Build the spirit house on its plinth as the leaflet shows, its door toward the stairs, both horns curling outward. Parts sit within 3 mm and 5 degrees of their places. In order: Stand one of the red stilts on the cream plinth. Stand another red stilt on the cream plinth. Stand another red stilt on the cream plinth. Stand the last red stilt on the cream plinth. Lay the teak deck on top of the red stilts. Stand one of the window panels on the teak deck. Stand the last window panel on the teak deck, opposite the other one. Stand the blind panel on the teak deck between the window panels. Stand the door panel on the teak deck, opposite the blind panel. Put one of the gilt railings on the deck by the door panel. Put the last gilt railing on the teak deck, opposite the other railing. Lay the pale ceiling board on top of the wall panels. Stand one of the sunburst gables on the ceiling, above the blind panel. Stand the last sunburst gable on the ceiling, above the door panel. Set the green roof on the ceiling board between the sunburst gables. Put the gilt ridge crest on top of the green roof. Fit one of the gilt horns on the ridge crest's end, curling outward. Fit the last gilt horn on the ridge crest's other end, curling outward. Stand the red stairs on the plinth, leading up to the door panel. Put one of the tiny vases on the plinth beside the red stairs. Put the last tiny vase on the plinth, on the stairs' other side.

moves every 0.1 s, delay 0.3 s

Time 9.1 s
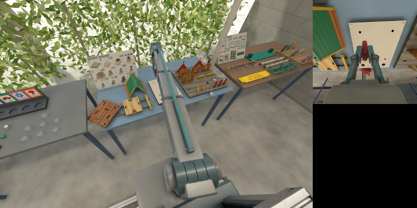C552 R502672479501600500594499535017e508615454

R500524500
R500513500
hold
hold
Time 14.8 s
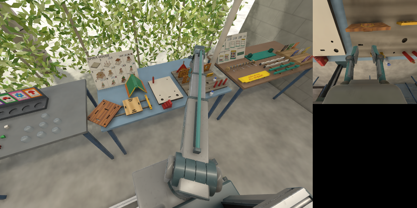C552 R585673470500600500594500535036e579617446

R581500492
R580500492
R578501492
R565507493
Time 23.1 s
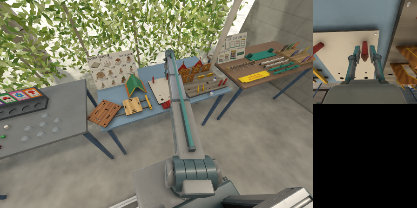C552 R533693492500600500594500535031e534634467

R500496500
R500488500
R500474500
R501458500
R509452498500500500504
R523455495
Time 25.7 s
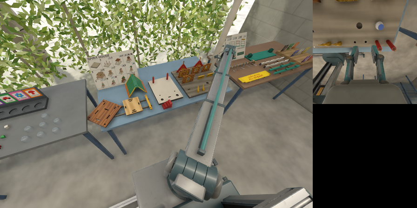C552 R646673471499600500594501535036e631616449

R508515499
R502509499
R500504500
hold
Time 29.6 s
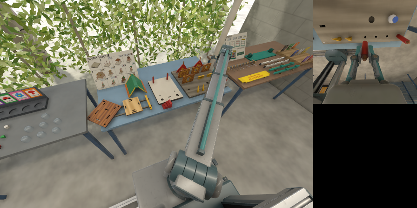C552 R632669463500600500594500534017e621613440

R417500481
R417500481
R417500481
R416500482
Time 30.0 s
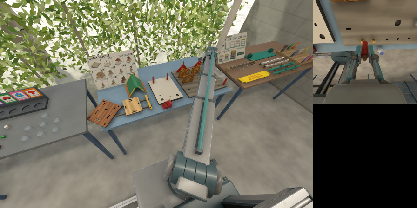C552 R600669456500600500594500534017e595613433

R416500482
R416500482
R417500481
R417500481
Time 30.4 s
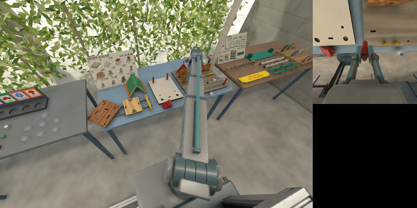C552 R571669450500600500594500534017e570613426

R417500481
R417501482
R421504483
R436516486
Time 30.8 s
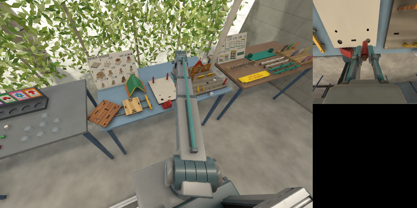C552 R543669443500600500594500534017e545613419

R453529490
R474541494
R488545498
R497538499
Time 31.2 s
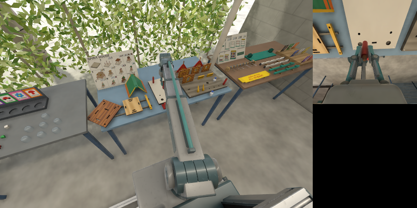C552 R520670438500600500594500534017e522614414

R500526500
R501514500
hold
hold
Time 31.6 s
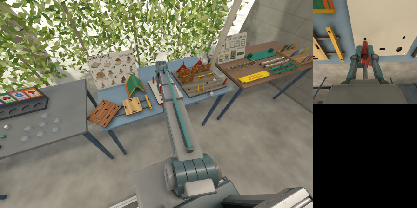C552 R513684437500600500594500534017e517626412

hold
R500500500
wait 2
R500501500
R500503500
R500505500
R500506500
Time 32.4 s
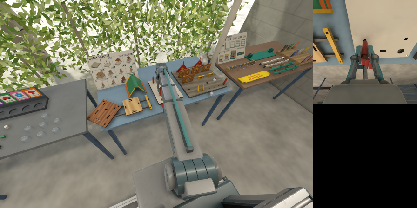C552 R513688437500600500594500534017e517629412

R500506500
R500506500
R500506500
R500506500
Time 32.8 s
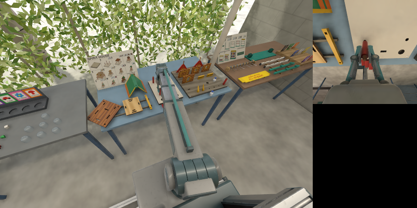C552 R513689437500600500594500534017e517630412

R500506500
R500506500
R500505500
hold
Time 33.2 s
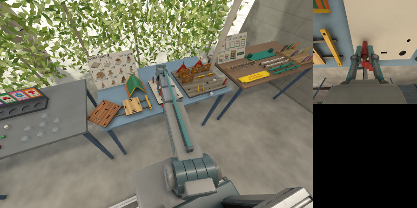C552 R513691437500600500594500534017e517632412

hold
R500500500
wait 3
R500500500500500500515
hold
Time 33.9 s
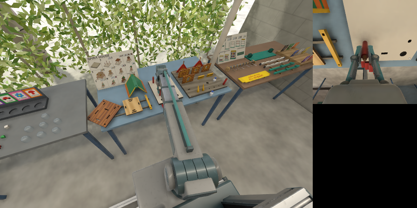C552 R513692437500600500594500534017e517633412

hold
hold
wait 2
R500498500
R500491500
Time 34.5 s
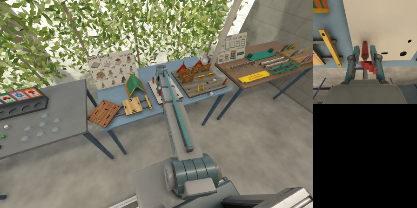C552 R513692437500600500594500534032e517633412

R500480500
R500465500
R505456501500500500504
R516455504
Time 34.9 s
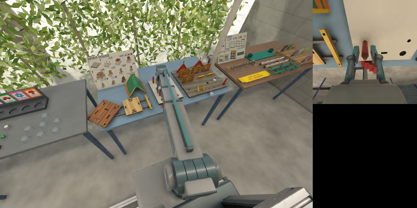C552 R513691437500600500594500534032e517633412

R532464508
R551479512
R566491516
R575498517
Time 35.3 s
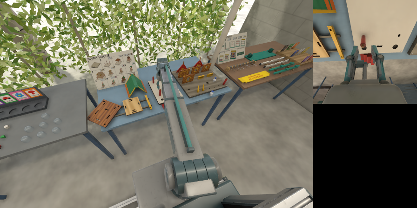C552 R516677438500600500594500534036e518622413

R579500518
R580500518
R580500519
R580500519
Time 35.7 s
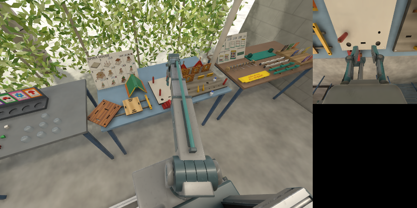C552 R538673443499600500594501534036e535617417

R579500518
R579500518
R579500518
R580500518
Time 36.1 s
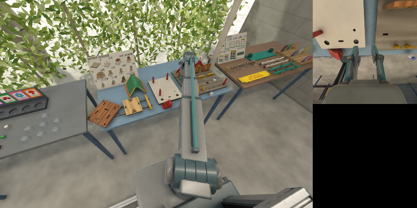C552 R565673449499600500594501534036e559617424

R580500518
R580500518
R579500519
R579500519
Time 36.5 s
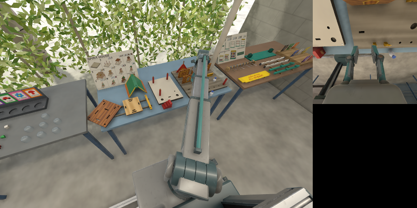C552 R592673455499600500594501534036e582617430

R579500518
R580500518
R580500518
R580500519
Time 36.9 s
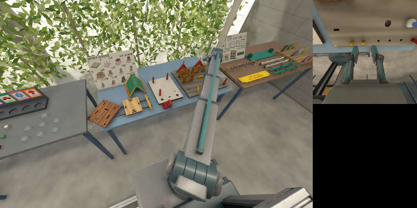C552 R615673460499600500594501534036e606617437

R579500518
R577500518500499499500
R570503516
R556512513
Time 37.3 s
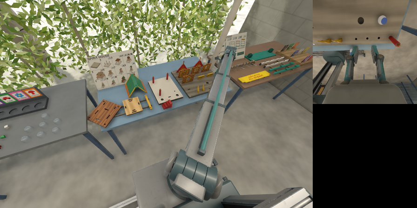C552 R642673467499600500594501534036e631617445

R539519509
R521520505
R509516502
R502510500
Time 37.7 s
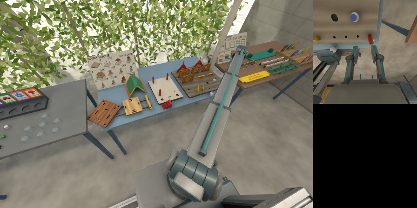C552 R667674472500600500594500535036e653618451

hold
hold
hold
hold
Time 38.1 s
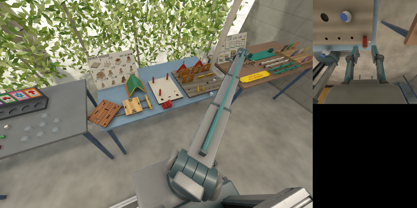C552 R672680473500600500594500535036e658623453

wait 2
R500509500
R500518500
R500526500
R501527500
R500524500
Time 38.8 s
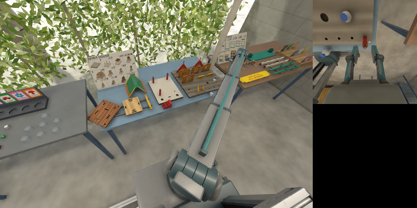C552 R672681473500600500594500535036e658624453

R500520500
R500512500
R500506500500501500464
hold
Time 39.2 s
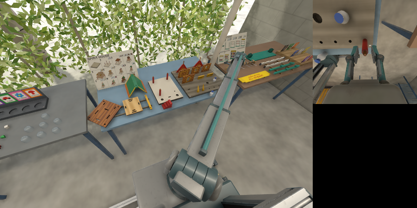C552 R672690473500600500594500535036e658631453

hold
hold
hold
hold
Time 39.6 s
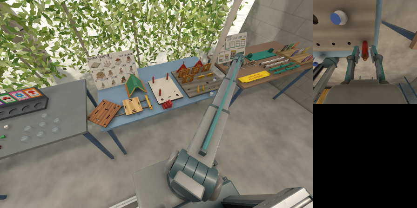C552 R672693473500600500594500535026e658634453

hold
R500495500
R500489500
R500480500
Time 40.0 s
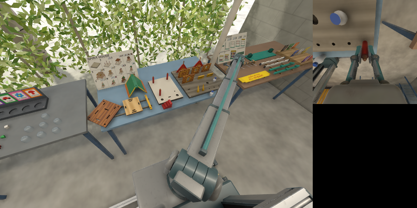C552 R672693473500600500594500534017e658634453

R500471500
R497457499
R492446498
R476450495
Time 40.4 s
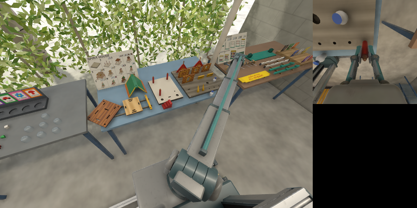C552 R672690473500600500594500534017e658632453

R459461492
R440479489
R428491487
R421498485
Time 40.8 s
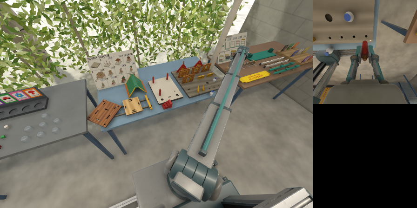C552 R669674473500600500594500534017e656618452

R419500485
R419500484
R420500484
R420500484
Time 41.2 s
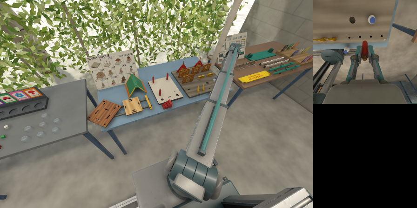C552 R647669469500600500594500534017e635613447

R419500485
R419500485
R419500485
R420500484
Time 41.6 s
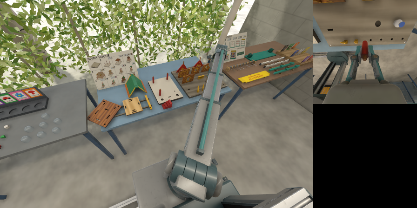C552 R623669464500600500594500534017e610613441

R420500484
R420500484
R420500485
R421501485
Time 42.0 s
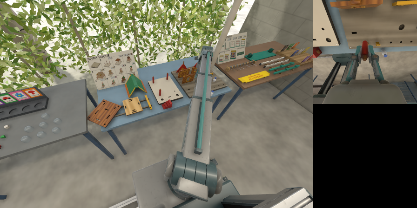C552 R596669459501600500594500534017e585613435

R426505486
R442518489
R460533492
R479543496
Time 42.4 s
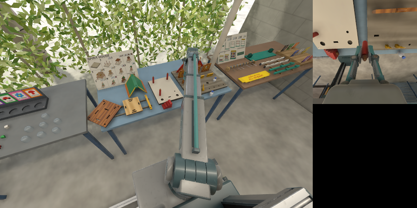C552 R569669454501600500594500534017e561613429

R491544498
R497535500
R500524500
R500513500
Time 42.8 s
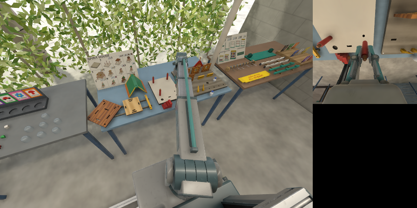C552 R549678450500600500594500534017e547621425

R500506500
hold
hold
hold
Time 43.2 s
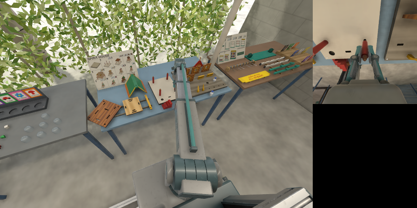C552 R549688450500600500594500534017e547629425

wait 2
R501501500
R501503500
R501505500501500501500
R500506500
R500507500
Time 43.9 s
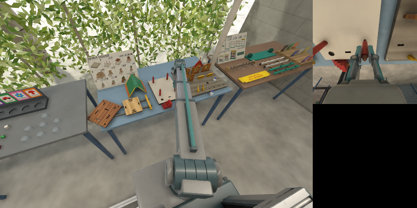C552 R549688450500600500594500534017e547630425

R500507500
R500508500
R500507500
R500506500
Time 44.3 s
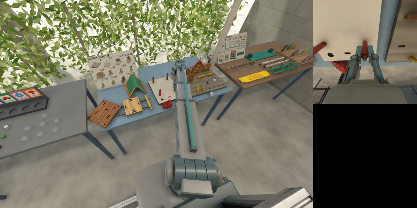C552 R549690450499600501594501534017e547631425

hold
hold
R500500500
hold
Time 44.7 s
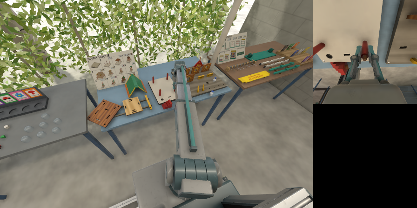C552 R549692450499600501594501534017e547633425

hold
hold
R500500500500500500515
hold
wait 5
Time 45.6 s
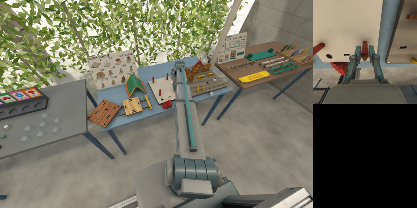C552 R549692450499600501594501534026e547633425

R500494500
R500486500500499500540
R498473499500499499540
R495462498500498499540
R481465494500493496540
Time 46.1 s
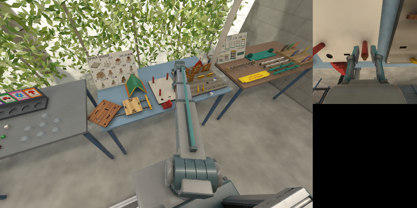C552 R549691450499600501594501534032e547633425

R465475489500486494540
R445488483499478490540
R431495479499472487540
R423499476499469486540
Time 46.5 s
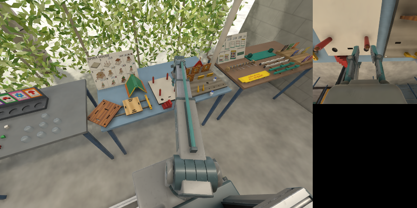C552 R545680449501600501592498539032e545624424

R420500475500468486500
R419500475500467486500
R419500476500467486500
R419500476500468486500
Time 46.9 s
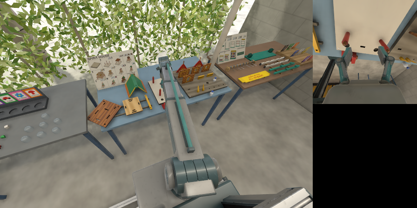C552 R523678442516599503574487566078e521622417

R419500476500468486500
R420499476500468485500
R419499476499468485500
R419500476499468486500
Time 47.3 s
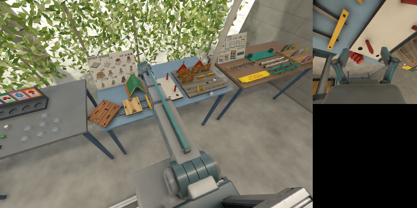C552 R495678434530595511541477588084e491624406

R419500476499468486500
R419500476500467486500
R419500477500467486500
R418500477500468486500
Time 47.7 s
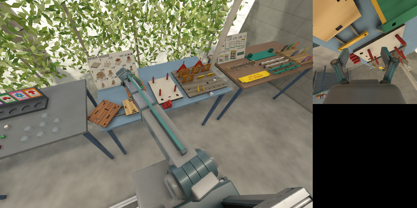C552 R468678426539589524501474596084e462626393

R418500477499468486500
R418499476499468486500
R418500476499468486500
R418500476500468486500
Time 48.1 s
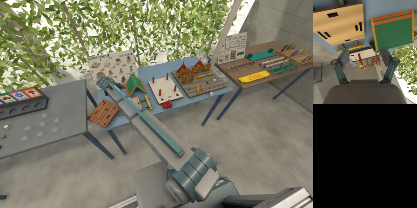C552 R440678418542582539461477589084e437629379

R418502476500468486500
R423513478500469487500
R431527480500472488500
R449540485500480491500
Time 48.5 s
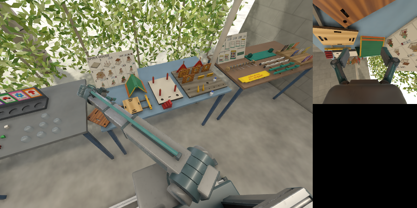C552 R412678410538575554428487568084e414633366

R468547491500487494500
R485541495
R495531498
R499518499
